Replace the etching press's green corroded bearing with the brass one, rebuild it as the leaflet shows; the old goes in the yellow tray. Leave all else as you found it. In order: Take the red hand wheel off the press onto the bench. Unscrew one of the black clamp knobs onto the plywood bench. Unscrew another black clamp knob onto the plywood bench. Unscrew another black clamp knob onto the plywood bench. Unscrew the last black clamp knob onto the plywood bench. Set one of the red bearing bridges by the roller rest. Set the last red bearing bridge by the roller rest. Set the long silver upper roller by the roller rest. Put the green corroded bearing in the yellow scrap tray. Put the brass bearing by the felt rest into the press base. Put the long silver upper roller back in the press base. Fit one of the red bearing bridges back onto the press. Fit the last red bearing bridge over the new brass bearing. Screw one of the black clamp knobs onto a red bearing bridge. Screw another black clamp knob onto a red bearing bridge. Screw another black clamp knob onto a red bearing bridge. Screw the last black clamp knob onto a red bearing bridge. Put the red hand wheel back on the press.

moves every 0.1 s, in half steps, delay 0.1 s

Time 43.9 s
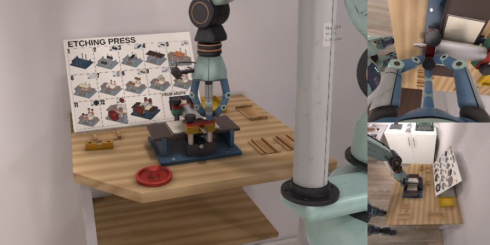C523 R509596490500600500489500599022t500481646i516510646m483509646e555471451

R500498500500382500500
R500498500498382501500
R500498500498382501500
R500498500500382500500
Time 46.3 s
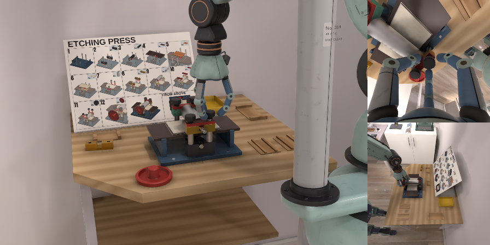C523 R509595490500600500517500401038t500473646i523514647m477513646e556470450

R500498500500618500500
R500500500500618500500
R500500500499616498500
R500500500499618498500
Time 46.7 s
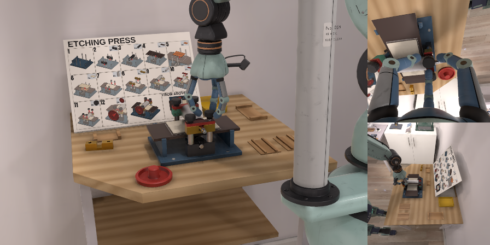C523 R509595490500600500433500426038t500473646i523514647m477513646e556470450

R500500500500618500500
R500500500500618500500
R500500500500618500500
R500500500500618500500
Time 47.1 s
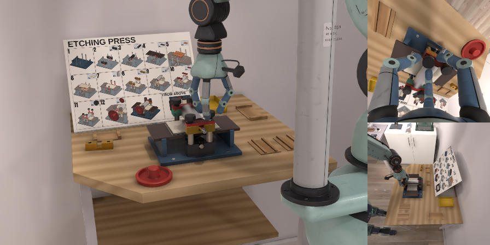C523 R509595490500600500400500496038t500473646i523514647m477513646e556470450

R500500500500618500500
R500500500500618500500
R500500500500618500500
R500500500499618498500
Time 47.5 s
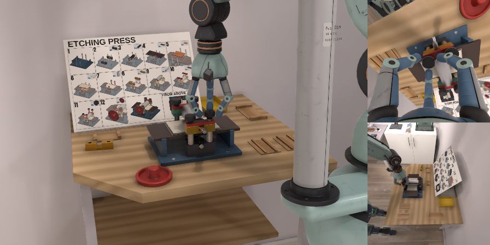C523 R509595490500600500435500576038t500473646i523514647m477513646e556470450

R500500500499616498500
R500500500500618500500
R500500500502618499500
R500500500502618499500
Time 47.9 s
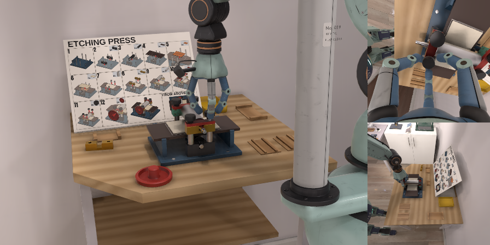C523 R509595490500600500529500596038t500473646i523514647m477513646e556470450

R500500500500618500500
R500500500500618500500
R500500500500618500500
R500502500502616499500
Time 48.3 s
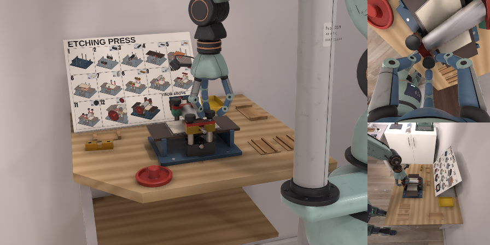C523 R509595490500600500589500546038t500473646i523514647m477513646e556470450

R500504500502616499500t500504500i496497500m504498500
R500504500500618500500
R500504500500610500500t500504500i495497500m504498500
R500502500500568500500t500504500i496498500m504497500
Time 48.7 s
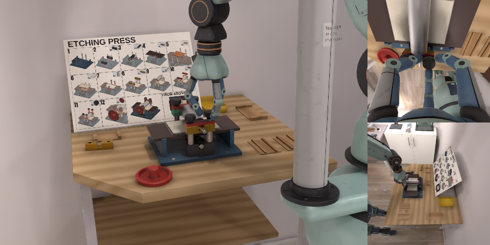C523 R509596490500600500593500462030t500477646i520511647m480512646e555470451

Rt500501500i498499499m501499499
R500500500500504500500t500504498i494496497m506496497
Rt500508497i489494495m510494495
Rt500505498i492496497m507496497
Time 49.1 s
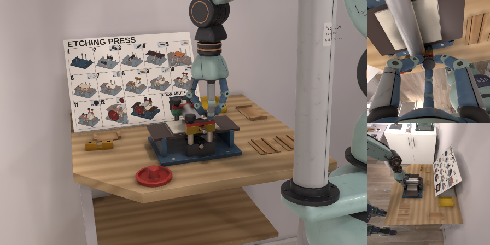C523 R509596490500600500588500453023t500480645i517509646m483510645e555470451

R500500500500490500500t500506498i491495496m508496497
R500500500500450500500
R500498500500406500500
R500498500500386500500i491494496m509496496
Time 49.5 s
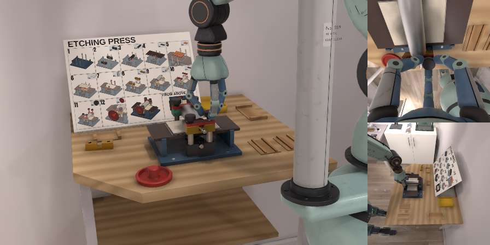C523 R509596490500600500599500488023t500480646i516510646m483509646e555470451

R500500500500382500500t500507497i490493495m511495495
R500500500500382500500t500508497i489492494m512495494
R500498500500382500500i488492494m513495494
R500498500498380501500t500509496
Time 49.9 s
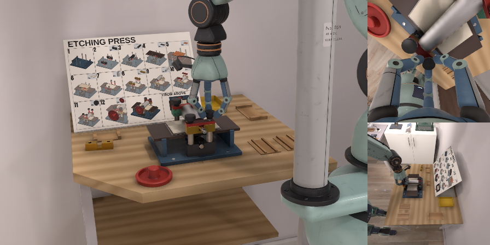C523 R509596490500600500571500570022t500480646i516509646m483509645e555470451

R500500500498382501500
R500500500500384500500
R500498500500382500500
R500498500498382501500
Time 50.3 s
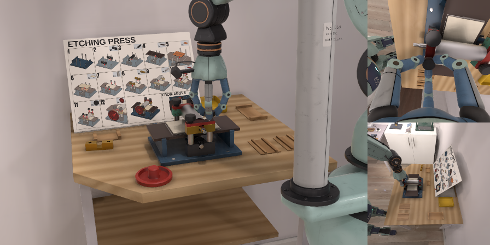C523 R509596490500600500478500598022t500481646i516510646m483509645e555470451

R500498500498382501500
R500498500500382500500
R500500500500382500500
R500500500500382500500
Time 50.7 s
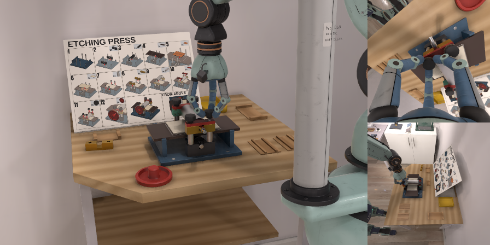C523 R509596490500600500416500554022t500481645i517509646m484510645e555470451

R500500500500382500500
R500500500500382500500
R498500501498382501500
R498500501498382501500
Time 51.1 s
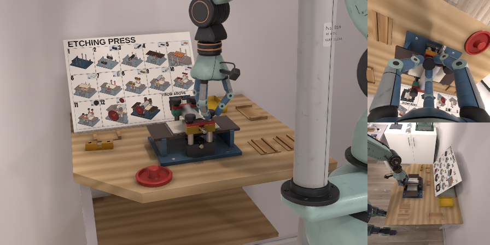C523 R509596490500600500406500467022t500481646i517509646m484510645e555470451

R500500500500382500500
R500500500500382500500
R500500500500384500500
R500496500500382500500
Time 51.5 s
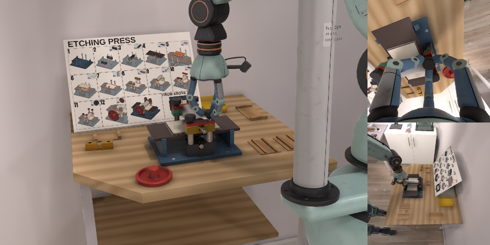C523 R509596490500600500478500402022t500481645i517509646m484510645e555470451

R500492500500382500500i487494493m512493494
R500488500501382502500
R500486500500390500500
R502490499500434500500
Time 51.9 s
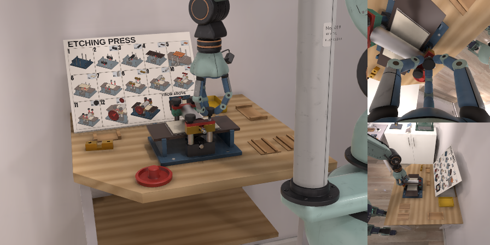C523 R509593490500600500557500418022t500481645i516509646m484509645e556469450

hold
R500500500
R500500500500500500500
Rt500506498i489495495m510495496
R500500500500502500500t500505498i491496496m508497497
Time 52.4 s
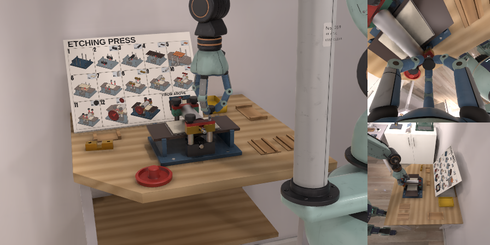C523 R509593490500600500560500420022t500480646i516509646m483509646e557469449

R500494500500510500500
R502488499500524500500
R506486495500548500500m509496496
R513492490500572500500
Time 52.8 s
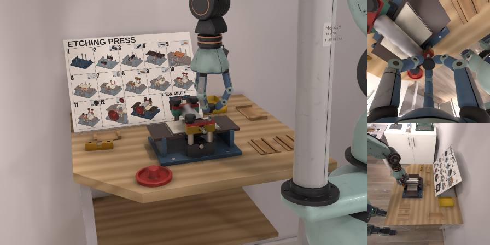C523 R510590489500600500536500407023t500480646i516509646m483509646e558468448

R521502484500592500500t500506497i490495495m510495495
R527512478500604500500t500507497i489494495m512495495
R531522477499608498500t500509497i487494494m513494494
R535530475499610498500
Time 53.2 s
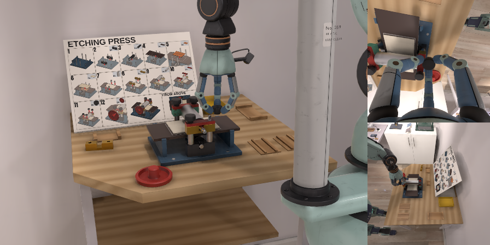C523 R517594484500600500459500409022t500481646i516509646m484509646e561467446

R536538474500612500500
R536542472500610500500
R534548473500610500500
R533554476500610500500
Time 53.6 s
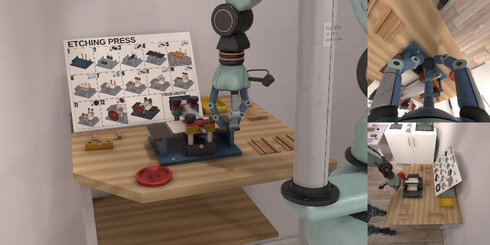C523 R524604478500600500405500470022t500481646i516509646m484509646e560467448

R531562477500612500500
R527566478499608498500
R519566484499594498500
R512562492502574499500
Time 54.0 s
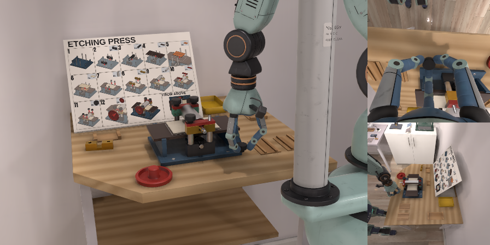C523 R529619474500600500410501543022t500481646i516509646m484509646e554473455

R505544497500542500500
R502526499
R500512500t500506497i489494495m511495495
R500504500503500501500t500505497i492495496m509497496
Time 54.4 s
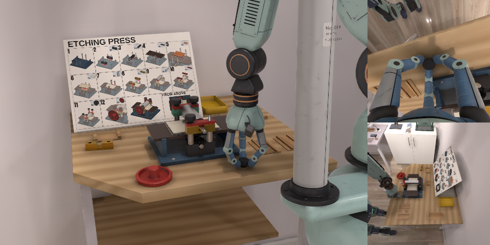C523 R530624474500600499416501554022t500481646i516509646m484509646e550477459

Ri491495496m509496496
Rt500507497i489494495m511495495
Rt500505498i491495496m509496496
Rt500502500i497498499m503499499
Rt500499500i501501500m499501500
Rt500497500i503502500m497502500
Rt500495500i504502500m496502500
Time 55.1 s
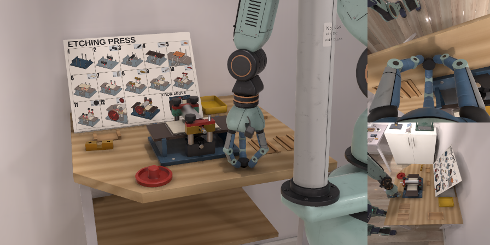C523 R530624474500600500416500554025t500479646i518510646m482510646e550477459

Ri503502500m497502500
Ri503502500m497502500
Rt500498500i503502500
Rm498501501
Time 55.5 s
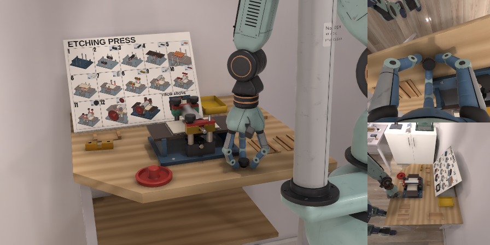C523 R530624474500600500416500554034t500475646i522512646m478513646e549478459

Rt500499501
Rt500499501
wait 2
R500486500
R498466501500506500500
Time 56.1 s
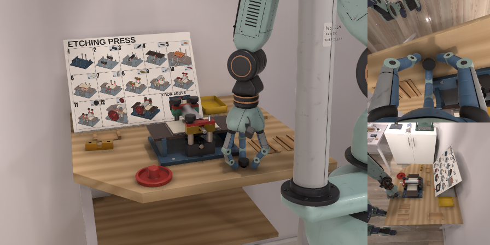C523 R530623474500600500416500554038t500473647i523513646m477513647e550477459

R494438501500534500500
R488416503500562500500
R476410509500586500500
R462416513498604501500
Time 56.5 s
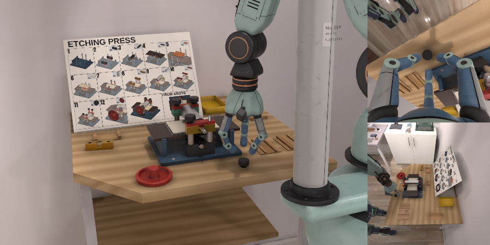C523 R528609475500600501438499578038t500473647i523513646m477513647e560468448

R453432518498612501500
R449448519499612498500
R446462521499612498500
R444472522500612500500
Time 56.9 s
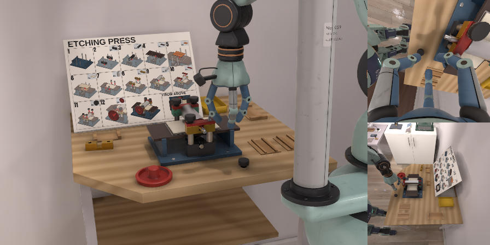C523 R516593479500600500528500596038t500473647i523513646m477513647e561466444

R443482520500612500500
R445488519500612500500
R448492520500612500500
R451494518503612501500
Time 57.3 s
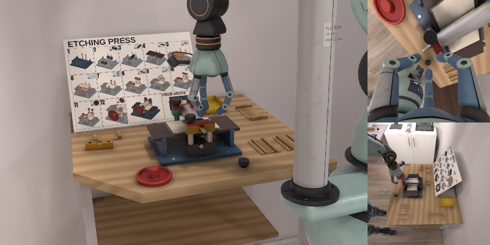C523 R504590484500600499591500541038t500473647i523513646m477513647e556469447

R460500514503606501500
R470502512500598500500
R483500506500572500500
R493500503500546500500
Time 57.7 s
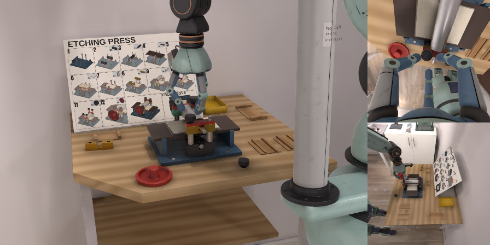C523 R497590486500600500597500477038t500473647i523513646m477513647e551471449

R498500501501522502500
hold
hold
hold
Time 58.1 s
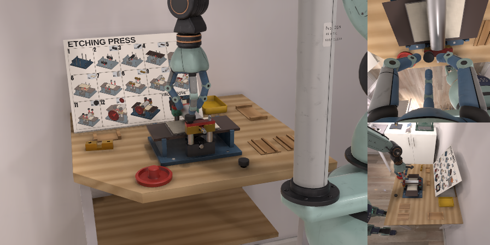C523 R497590487499600500593501463038t500473647i523513646m477513647e552471449

R500508500
R500516500499500498500
R500524500
R498528501
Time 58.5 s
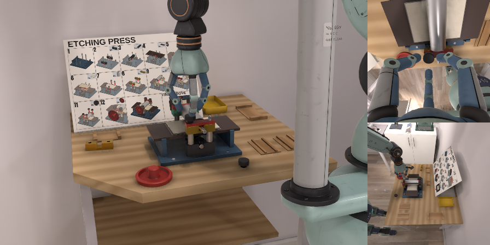C523 R497593487500600500593500463038t500473647i523513646m477513647e550472450

R500524500
R500516500
R500508500
hold
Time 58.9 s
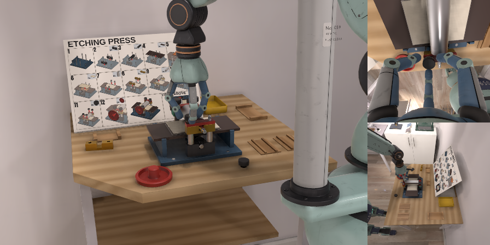C523 R497597487500600500593500463037t500473647i523513646m477513647e548474451

Rt500506500i497498501m504498500
hold
Rt500506500i497498501m504497500
Rt500504500i495498500m504497500
